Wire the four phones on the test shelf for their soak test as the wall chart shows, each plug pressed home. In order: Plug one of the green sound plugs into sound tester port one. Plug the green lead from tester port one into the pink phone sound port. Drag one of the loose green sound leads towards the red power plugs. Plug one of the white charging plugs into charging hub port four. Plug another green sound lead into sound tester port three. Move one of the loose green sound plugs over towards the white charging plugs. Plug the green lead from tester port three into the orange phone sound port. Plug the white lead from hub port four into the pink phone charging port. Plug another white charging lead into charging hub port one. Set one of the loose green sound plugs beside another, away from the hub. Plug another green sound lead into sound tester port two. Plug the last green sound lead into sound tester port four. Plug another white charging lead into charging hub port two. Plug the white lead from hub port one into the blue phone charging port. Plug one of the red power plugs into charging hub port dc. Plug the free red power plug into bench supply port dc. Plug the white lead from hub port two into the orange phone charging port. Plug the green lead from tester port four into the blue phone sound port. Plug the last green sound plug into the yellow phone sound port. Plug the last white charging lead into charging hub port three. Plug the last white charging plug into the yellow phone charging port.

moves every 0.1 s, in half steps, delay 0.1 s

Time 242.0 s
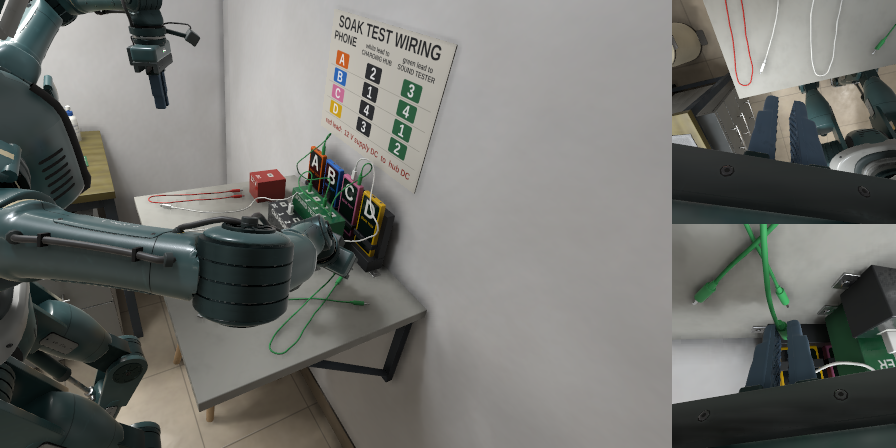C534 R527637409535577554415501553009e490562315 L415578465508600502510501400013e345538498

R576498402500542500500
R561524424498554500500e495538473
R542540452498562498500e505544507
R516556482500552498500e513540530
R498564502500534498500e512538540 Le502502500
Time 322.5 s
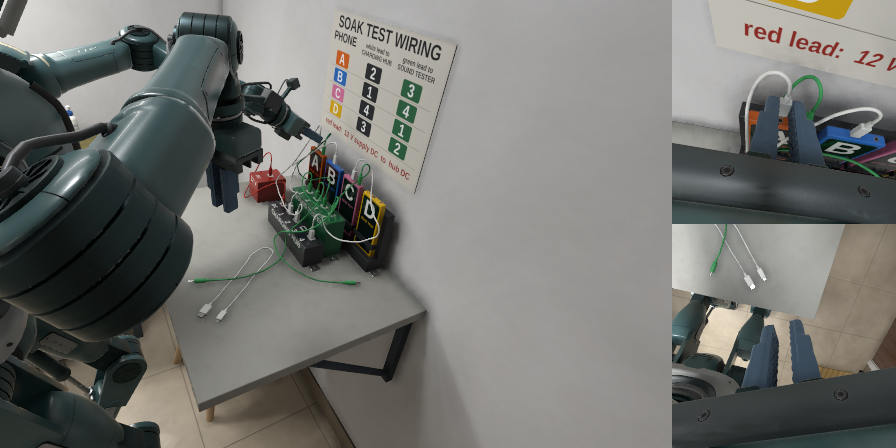C534 R473578369504600507584500446013e474537292 L505599499573551545551501414011e392555495

hold
hold
L500504498500500498500
L503508494502500496500
L502510496502500496500
L500510498
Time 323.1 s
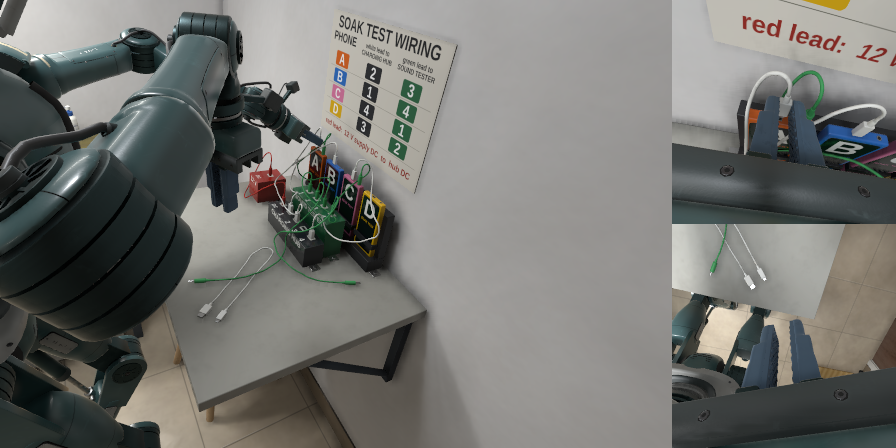C534 R473578369504600507584500446013e474537292 L505600499574550545551501414011e393557495

L498506504
L497502506
hold
L500500502
L500502502
L500504502
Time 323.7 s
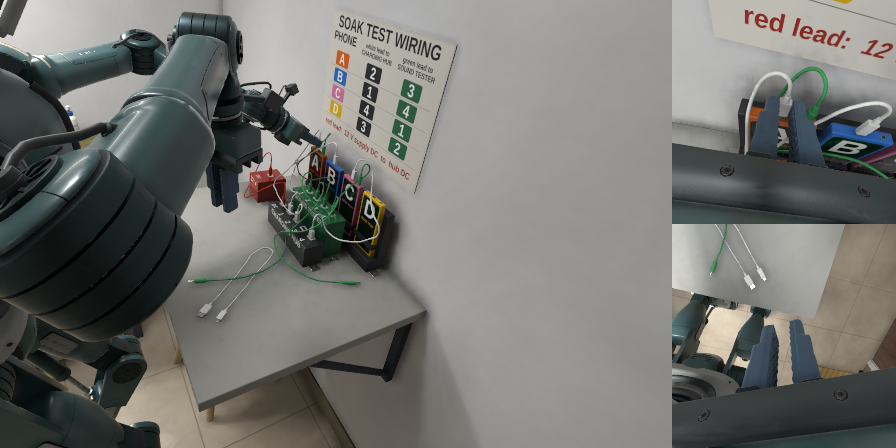C534 R473578369504600507584500446013e474537292 L505602499575549545551501414011e393557495

L500506502
L502510500
L502512500
L502512502
L502512502
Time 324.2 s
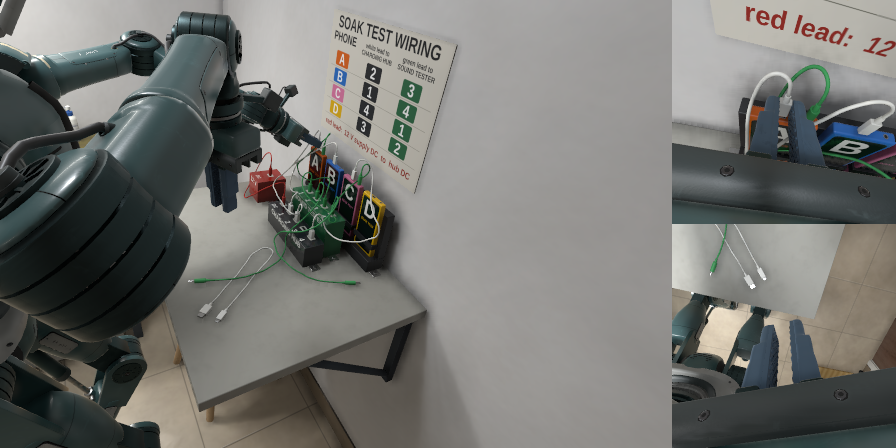C534 R473578369504600507584500446013e474537292 L505602499575549545552501414011e393558495

L502512502
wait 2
L504516502
L504522502
L502526502
L502530502
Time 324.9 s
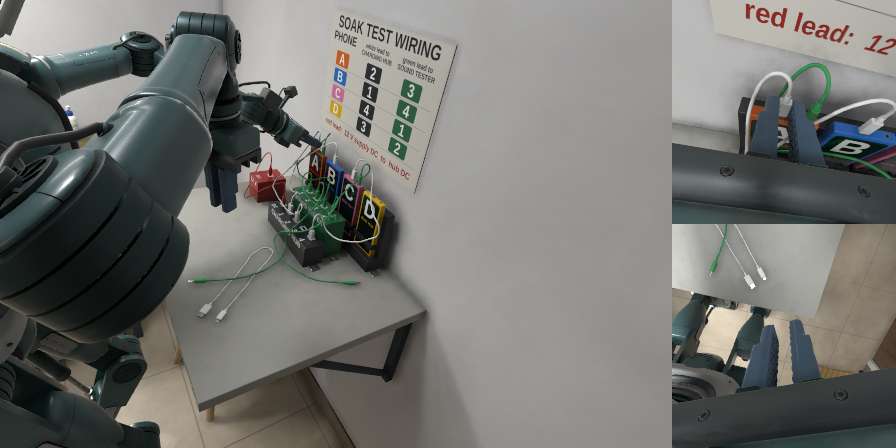C534 R473578369504600507584500446013e474537292 L505603499575548545551501414011e393559495

L504528502
L506524505
L504516502
L500506502
L500502502
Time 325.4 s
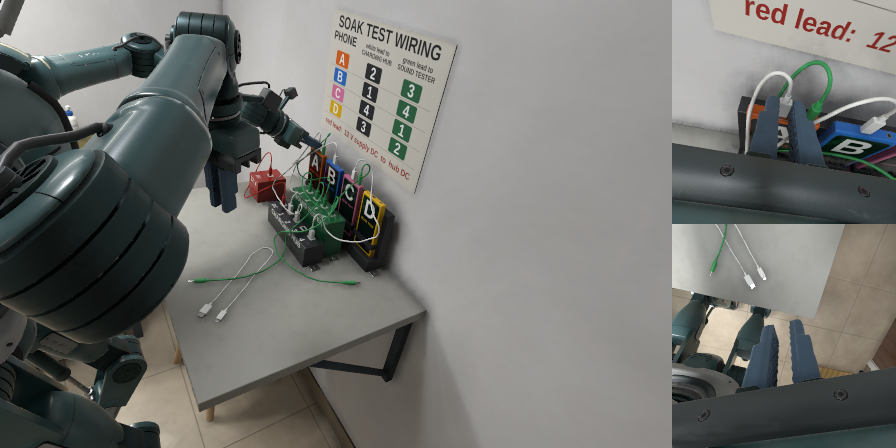C534 R473578369504600507584500446013e474537292 L505603499575548545551501414011e393559495

L500498500
L500496500
hold
hold
R507508507498504502527 L500498500500500500510
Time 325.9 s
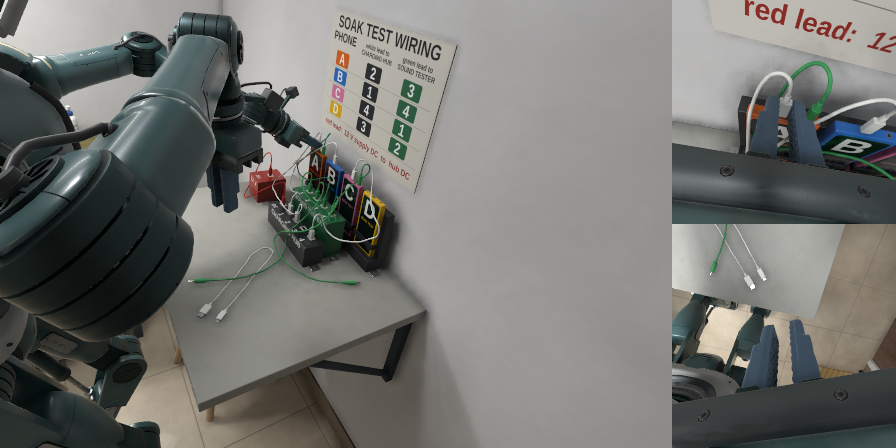C534 R473578369504600507584500446013e474538292 L505603499574550545551501414011e393559495

R516518516496512504500 L498498500500500500508
R524528523493538505500 L489492493
R531536528493564507500 L474486483
R536544534493578509500e515490546 L447470470498500504500
R542550541493586511500e516490550 L422460459495502507494e444462518
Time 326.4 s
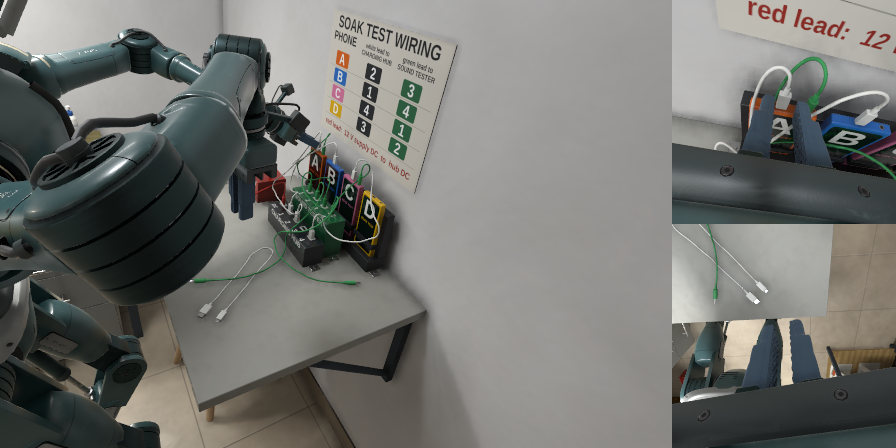C534 R480585374499600501560501420013e477537298 L501601497574550545551501414019e391557496

R545552543495588511500e518500550 L400460454490508517500e425454520
R547554544497588512500e519508544 L387466453485512526500e413456518
R547556546501588512500e520514540 L381470452484516532500
R547556546503588512500e518518534 L376472454484516532500
R547556546505588513500e515520528 L376474454484516532500
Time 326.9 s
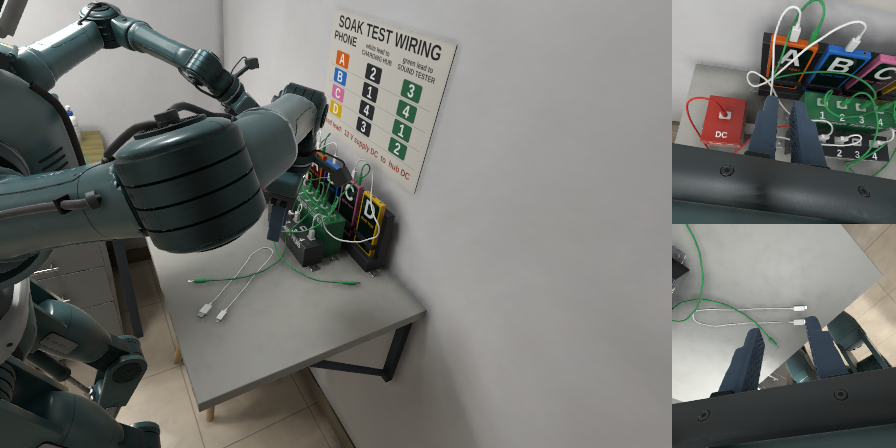C534 R492600386487599502481500402040e482537311 L472591485566568532543501410013e370547501

R547556546507588511500e513522524 L374474454484518534500
R547554546509588509500e512522519 L374474454486518537500
R547552546509590507500e510520517 L375474452488518537500
R545552543511590505500e508516515 L375474452488520539500
R546550541514590504500e509522509 L376474454487520543500
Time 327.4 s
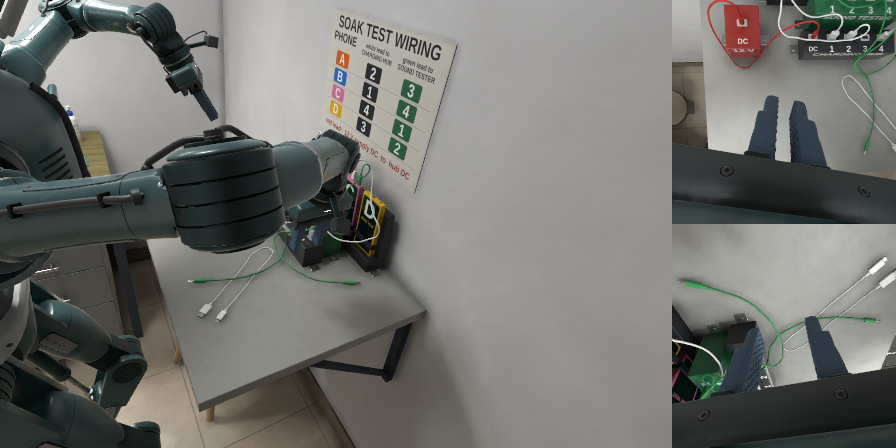C534 R506615398487597521414500449040e486543319 L438583473544589514528501404013e349544501

R544550541514590502500e509524509 L392476462489522545500
R542548541514590500500e509526511 L417482470491522543500
R538546539514590498500e506512521 L450490482494516536500
R534542534515588496500 L477494491497512526500
R529536527513582493500 L492498497498506514500
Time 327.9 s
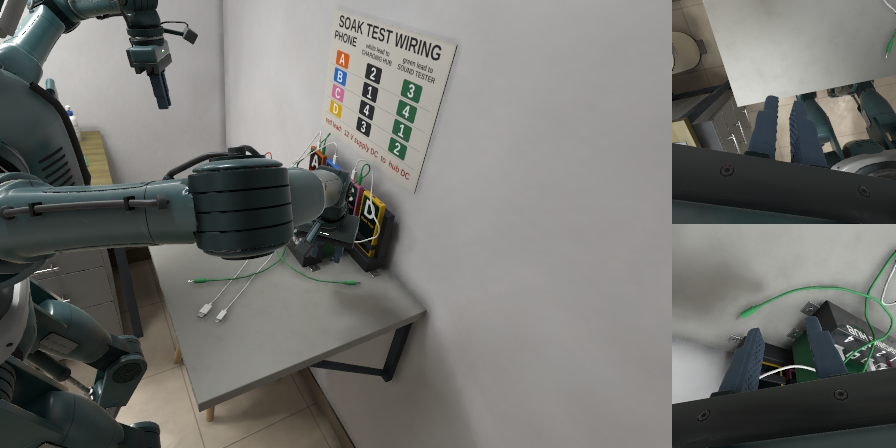C534 R517628408511593534405501531040e489548323 L415578465511599502512501401013e344542500

R524532523511578493500e501504544 L498500498499502506500
R520530520509578493500e509536531
R518530516507582491500e512560534
R519528512507582489500e507550547
R515528510507574489500
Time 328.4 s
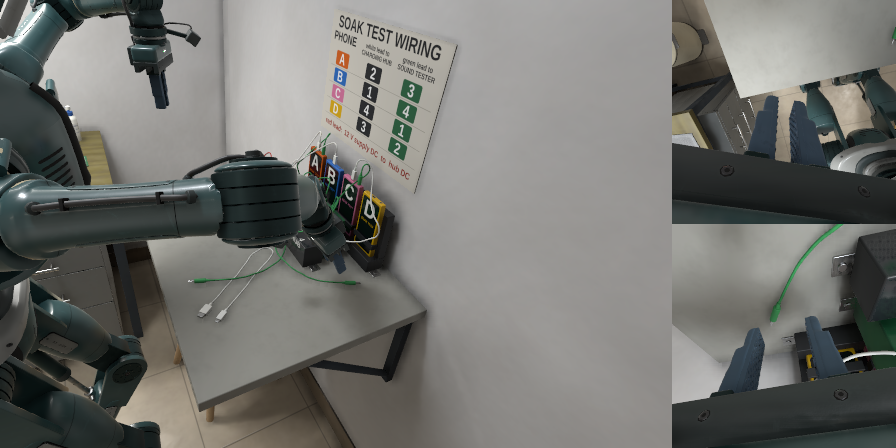C534 R523637414541589521451501587040e490554335 L415578465507600502510501400013e347541500

R511524509505558491500
R507524505503534494500
R506522501
R504512498500502500500 L500500500
hold
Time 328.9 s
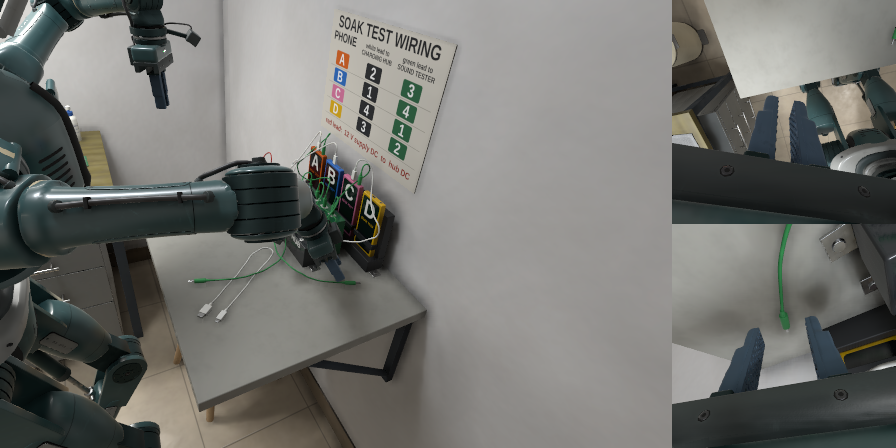C534 R526644415551586508485500599040e490561346 L415578465507600502510501400013e347541500

R500500500500500500500
R500500500
R504504500500500500479
R516512502500502500500
R526522503500506500500
R528526505500506500500
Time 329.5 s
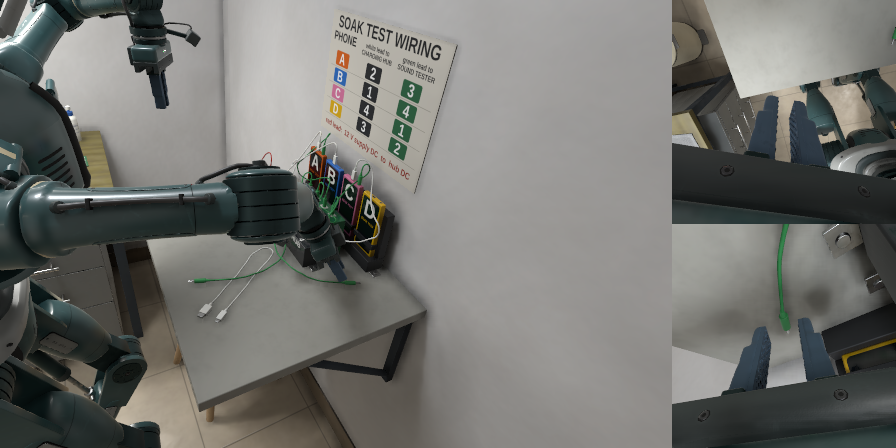C534 R528645415551586507486500599023e490562346 L415578465507600502510501400013e346541500

R526526505500504500500
R516522502
R508518501
R502512500
R500506500
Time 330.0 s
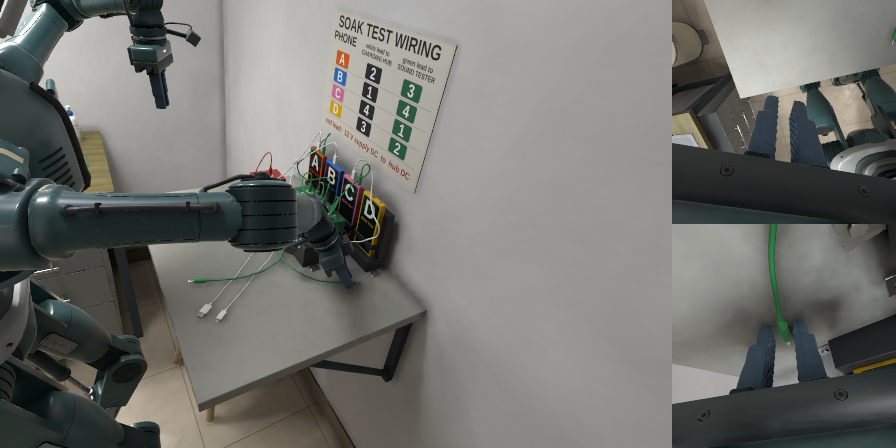C534 R533651416551586505489500599019e489567350 L415578465507600502510501400013e346541500

hold
R500504500500500500481
hold
hold
hold
hold
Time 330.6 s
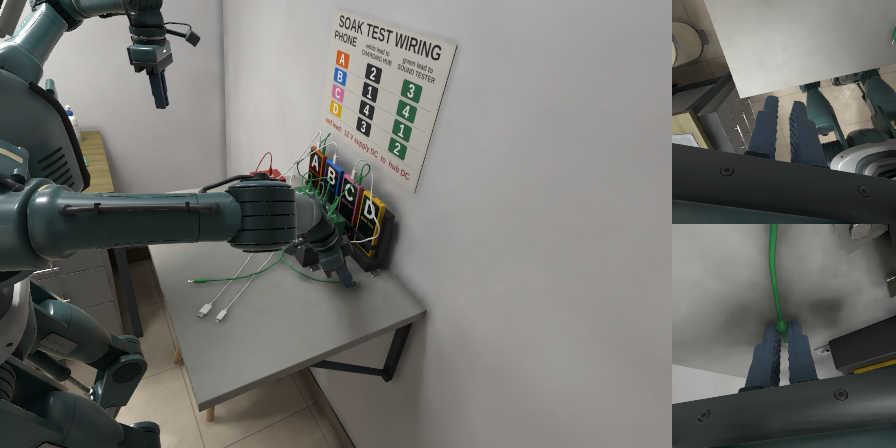C534 R533651416552585505489500599009e489568350 L415578465507600502510501400013e346541500

hold
R496486498
R489468495500496500500
R479442492500482500500
R467426488498466500500e504438444
R461422492500446500500e502436428
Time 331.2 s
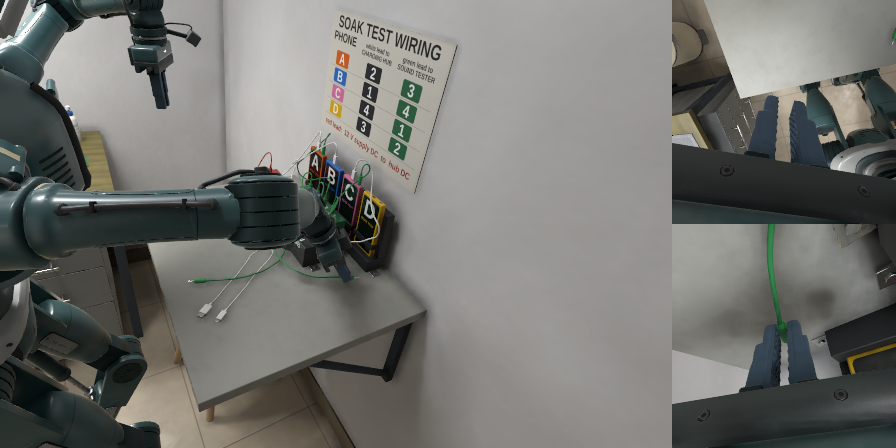C534 R530645415551585508483500599009e490563345 L415578465507600502510501400013e346541500

R458430493500430502500
R460436497500422502500
R462442502500420500500
R463448506500420500500
R465452510500420500500
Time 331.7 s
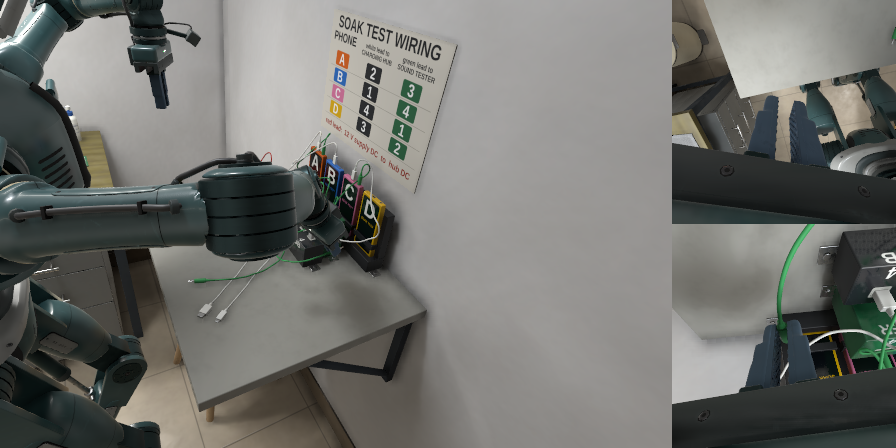C534 R520626414536586537428501569009e489551325 L415578465507600502510501400013e346541500

R468454513500420500500
R470458515500422500500
R470460519498422502500
R471462521496420500500
R473464525494418497500
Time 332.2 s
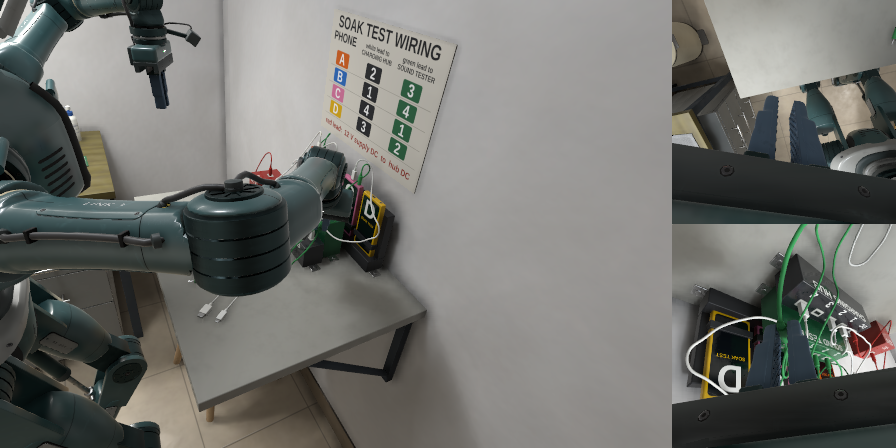C534 R511613417502586551400501503009e489554319 L415578465507600502510501400013e346541500

R475466527488420497500
R477466530487422492500e500490593
R478468532485422490500e490482604
R482468534485422486500
R484472536488422483500
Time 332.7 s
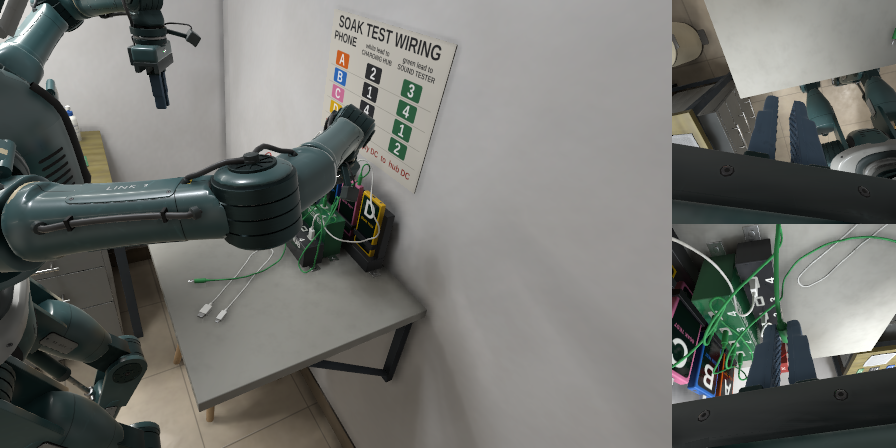C534 R504604425473591531425500434009e490554339 L415578465507600502510501400013e347541500

R488472539490422479500
R491472541491424475500
R495474544493426471500
R501478546497428470500
R506480551502428468500
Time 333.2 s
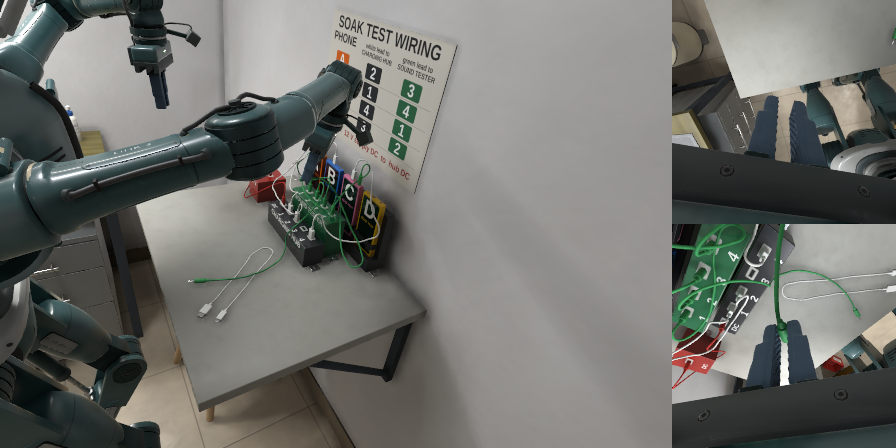C534 R501596436481598503488501401009e479550367 L415578465507600502510501400013e347541500

R512482556506430464500
R523484565513438457500
R532486572522446452500
R543490581528468445500
R553494586535490440500
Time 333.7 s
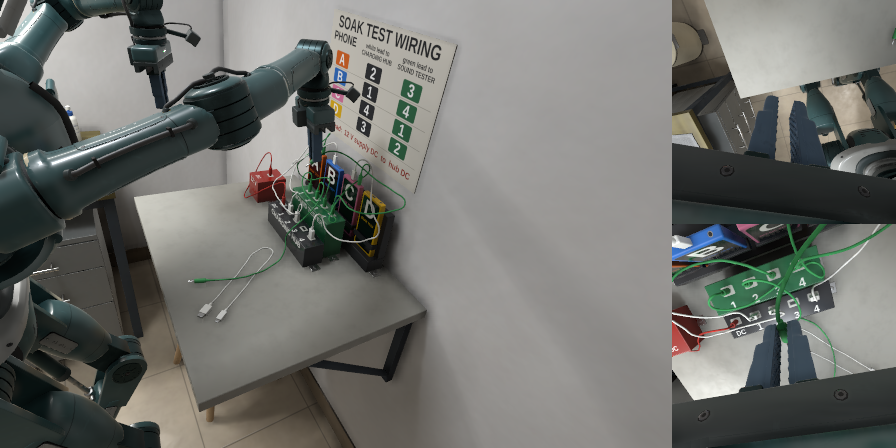C534 R505591453517598509547500412009e471546378 L415578465507600502510501400013e346541500

R555504581539498436500e498490496
R551510568542500434500
R537518546539500442500
R523526529531498453500
R516528516521498472500
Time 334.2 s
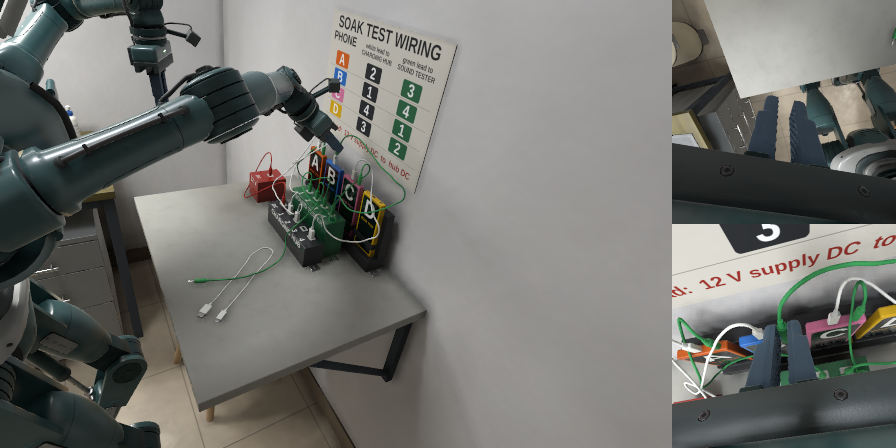C534 R519592472566565538551498414009e470544378 L415578465507600502510501400013e346541500

R509526509509500489500
R506516505502500496500
hold
hold
R500506498
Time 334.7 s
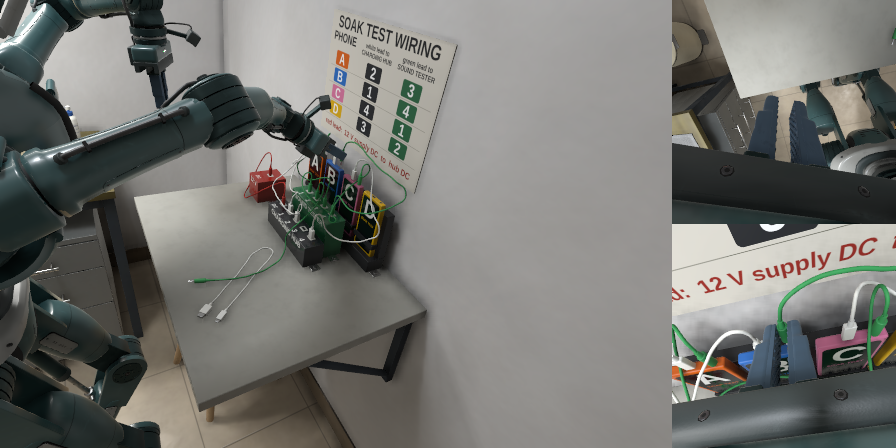C534 R521597474574551544552499414009e470547379 L415578465507600502510501400013e346541500

R500510500
R500510500
R498510500e506512499
R498510500e508516497
R500510500502500500500e508514497
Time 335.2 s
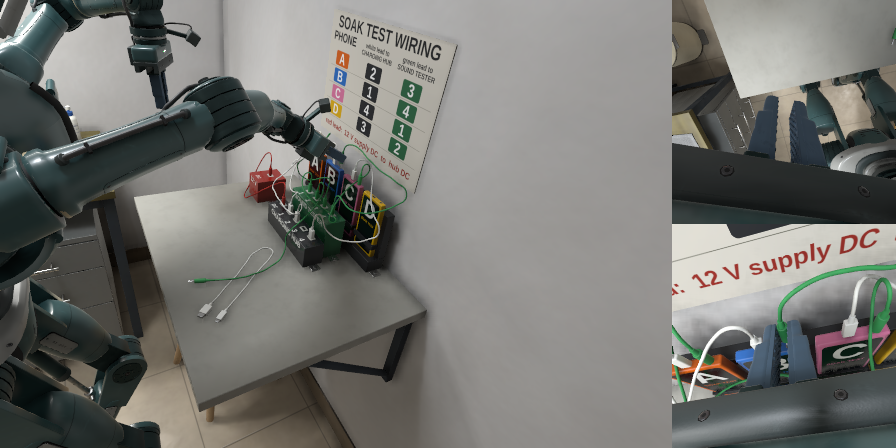C534 R521599474574551544552499414009e470549379 L415578465507600502510501400013e346541500

R500508500e506510497
R500510500
hold
hold
R498520500
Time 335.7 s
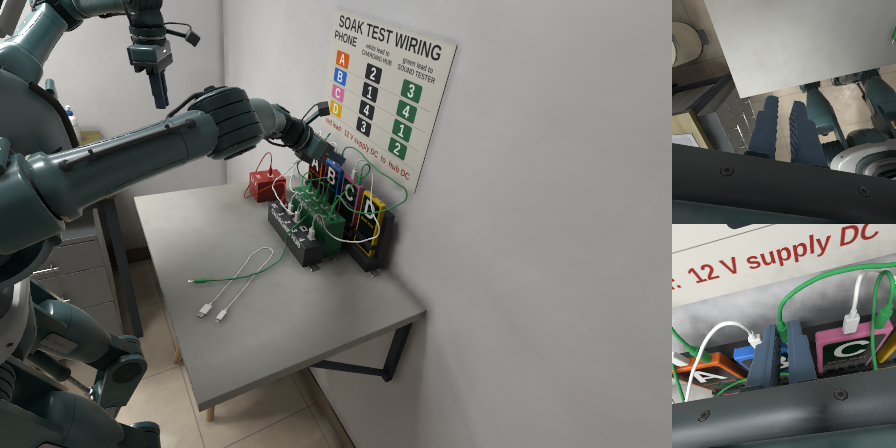C534 R521600474574550544551500414009e472551379 L415578465507600502510501400013e346541500

R496532498
R496536498
R496538498
hold
R500536500
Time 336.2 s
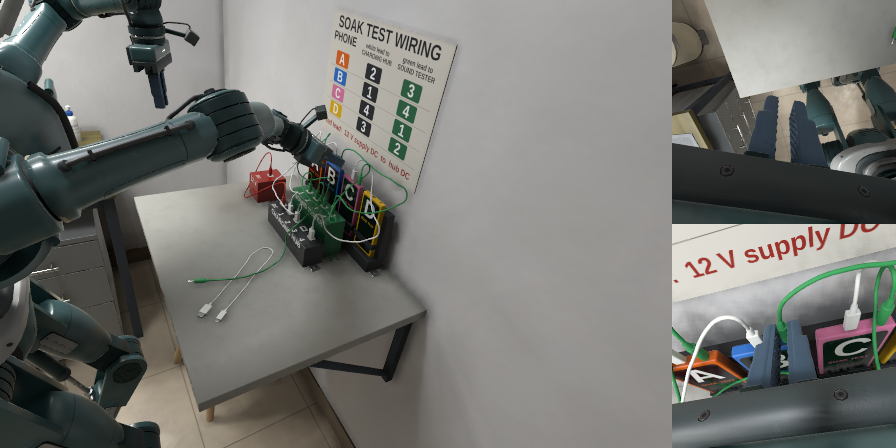C534 R521601474576547545551500414009e472552379 L414578465507600502510501400013e346541500

R500526500
R500514500
R500506500
R502502500
R500500500
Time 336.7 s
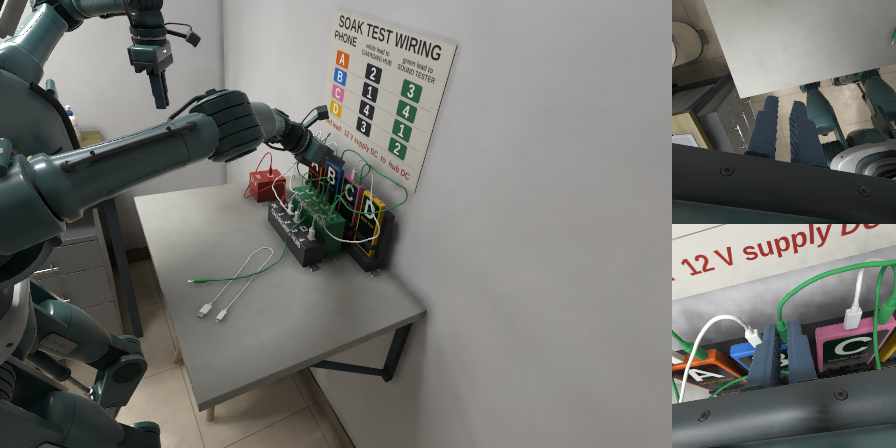C534 R521602474574550545551500414009e472552379 L415578465507600502510501400013e346541500

hold
hold
hold
R498510498
R496518498
R494526495498500502500
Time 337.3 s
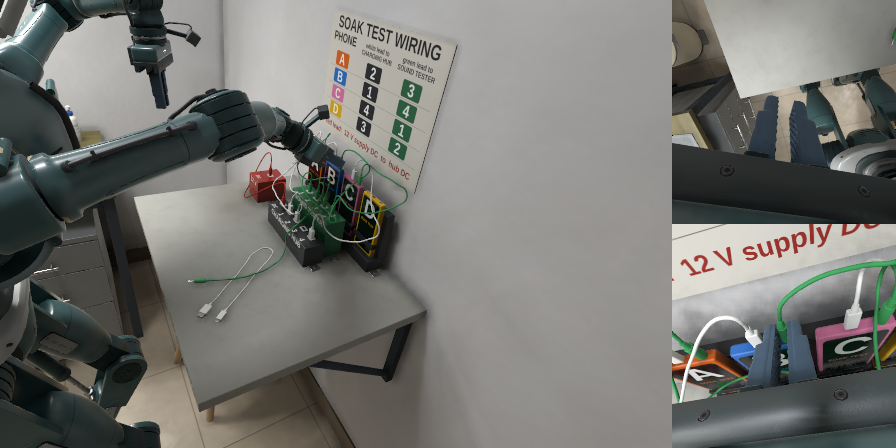C534 R521602474574550544551500414009e472552379 L415578465507600502510501400013e346541500

R493532495
R494534495
R498534498
R500534500
R504532502
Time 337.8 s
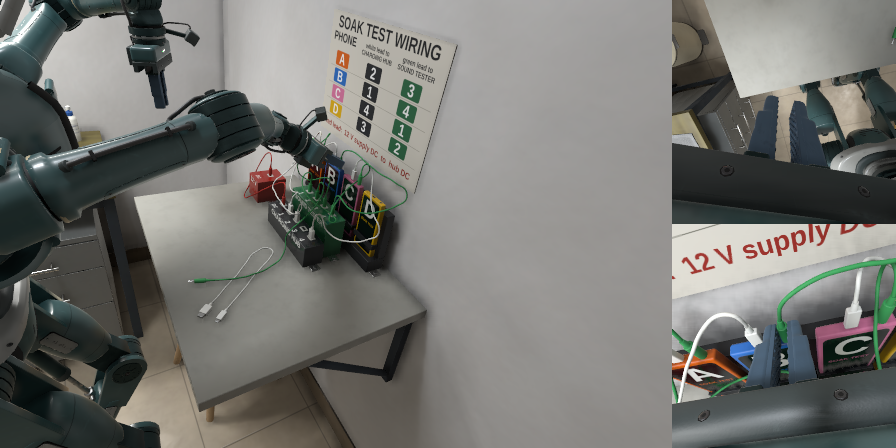C534 R521602474575548545552500414009e472552379 L414578465507600502510501400013e346541500

R500530500
R498528498
R498518498
R500506498
R500502500
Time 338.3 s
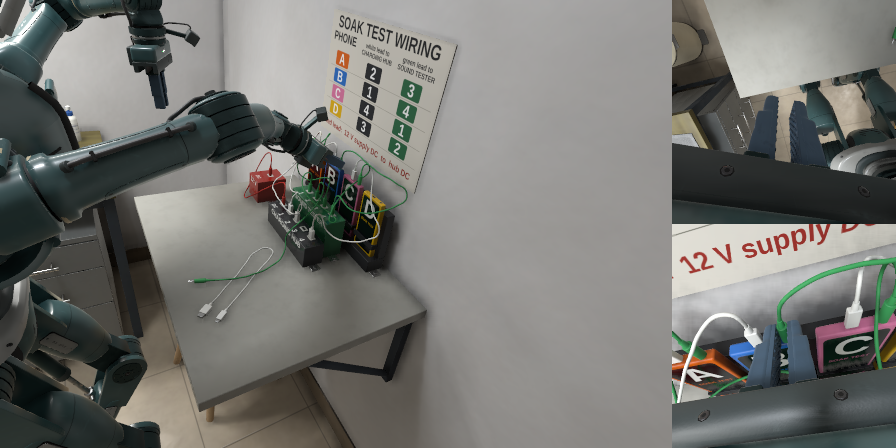C534 R521603474575549545551500414009e472552379 L415578465507600502510501400013e346541500

R500498500
hold
hold
hold
R500498500500500500510
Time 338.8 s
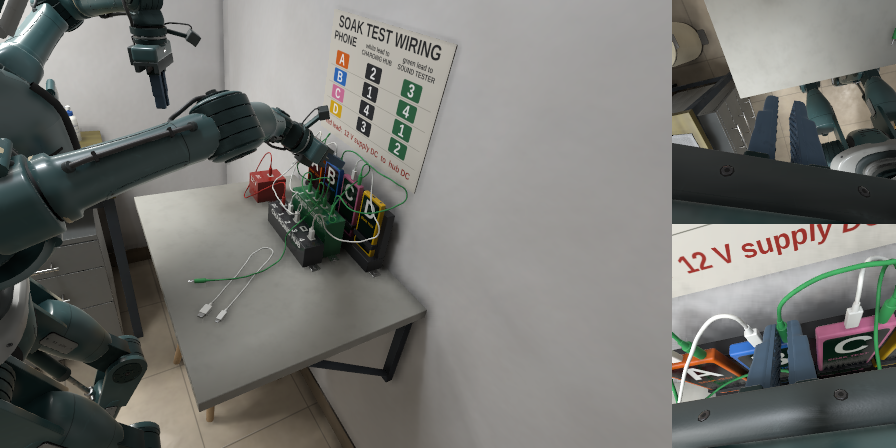C534 R521603474574551544551499414009e471552379 L415578465507600502510501400013e346541500

R498498500500500500509
R489494493
R476490483
R454480465495502506500
R432480446490502515523
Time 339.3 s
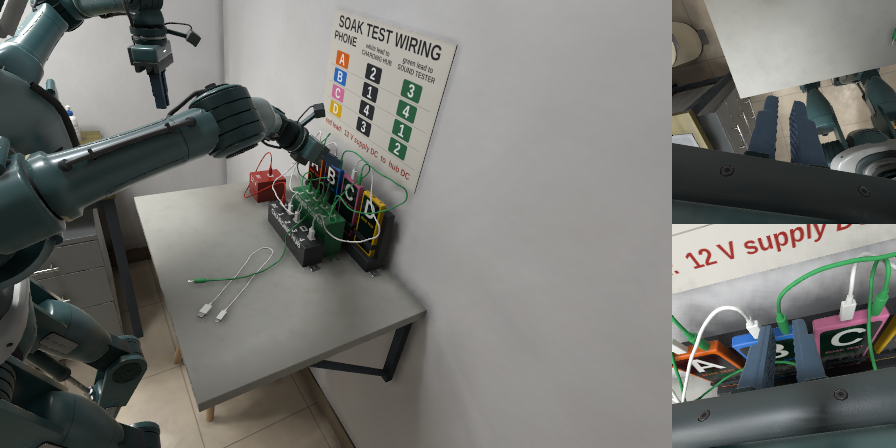C534 R517601472573552544551499414018e472549378 L415578465507600502510501400013e346541500

R424502429482506532500
R421532415473508547500
R422552411468510553500
R422560409470510555500
R424564409472510555500
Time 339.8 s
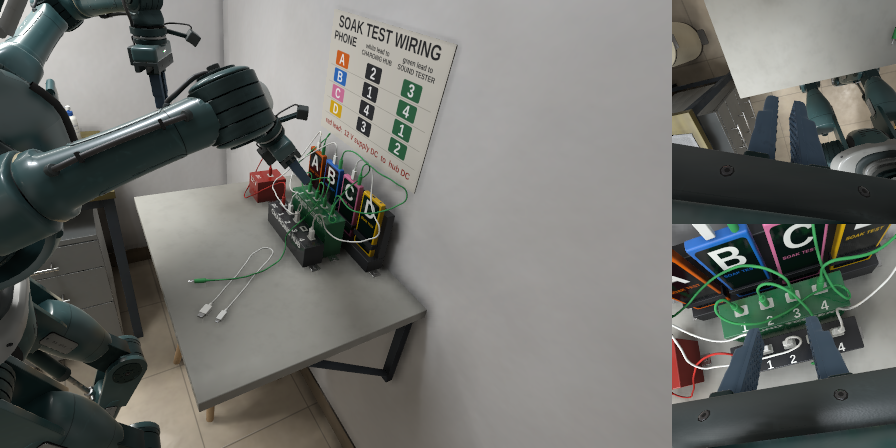C534 R496606451551582526546500411041e476541366 L415578465507600502510501400013e346541500

R426566407474510555500e528524463
R426566407474510555500
R426566409474510555500
R426564411475510558500
R427564413475512562500
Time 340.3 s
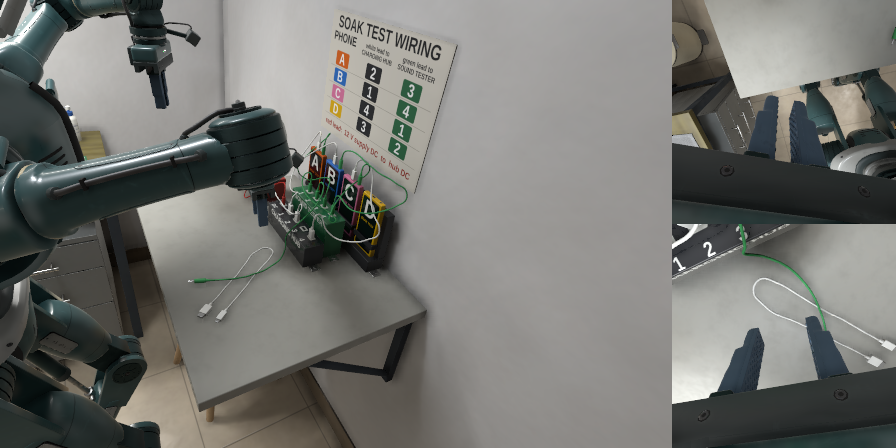C534 R476624427504600502538500407041e484548356 L415578465507600502510501400013e346541500

R435562420474512566500
R439560431476512570500
R453556450479512564500
R467550470484510553500
R481538486490506533500e498546504
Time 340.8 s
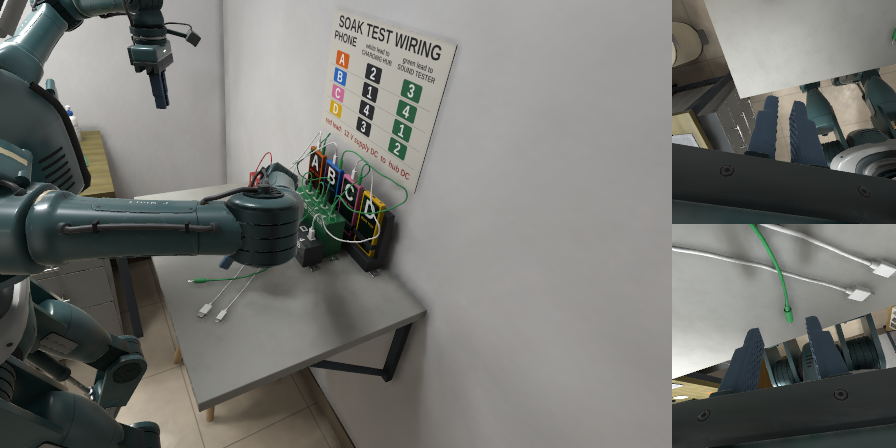C534 R460640409447583485527500404041e490569346 L415578465507600502510501400013e346541500

R491528495
R496514500500500502500
hold
R500500500
hold
R498502500500500500479
